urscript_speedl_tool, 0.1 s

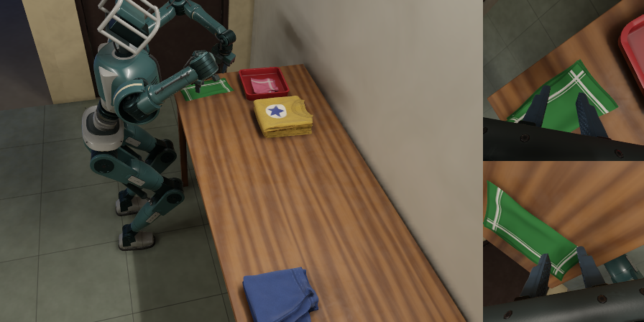R -131 1291 1762, -5 95 32, -31 28 -91, 39. L -44 1291 1920, -16 95 26, 83 28 -49, 39. Base. Camera 1384, 3 71 70, 100 -5 0

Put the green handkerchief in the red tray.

speedl(in_tool([0.033, -0.041, 0.009, -0.18, 0.18, 0.61]), a=5) # right
rq_move(165) # right
speedl(in_tool([0.001, -0.074, 0.026, -0.21, -0.28, -0.59]), a=5) # left
rq_move(165) # left
set_base([0.000, 0.000, 0.00])
